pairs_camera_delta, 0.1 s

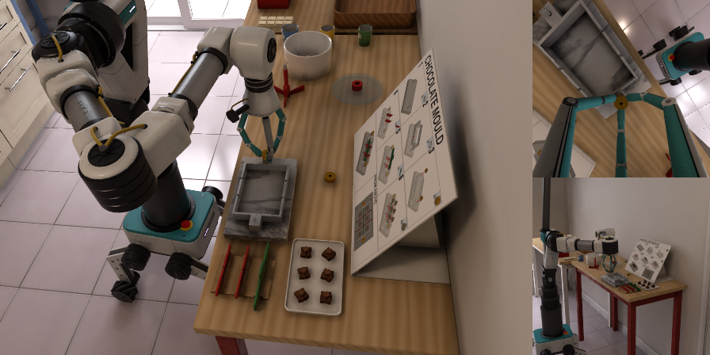R 2 -58 1126, 8 67 74, -24 -70 67, 22, tips 0 -17 199, 15 8 199, -15 8 199. Base. Camera 847, -8 -67 -74

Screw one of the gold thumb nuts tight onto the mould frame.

position x=+0 y=-1 z=+0 rotation rx=+2.8 ry=+22.5 rz=+24.7 grip=-15 thumb thumb_x=+0 thumb_y=+13 thumb_z=-4 index index_x=-15 index_y=-6 index_z=-5 middle middle_x=+14 middle_y=-9 middle_z=-5 | base forward=+0 left=+0 turn_left=+0.0
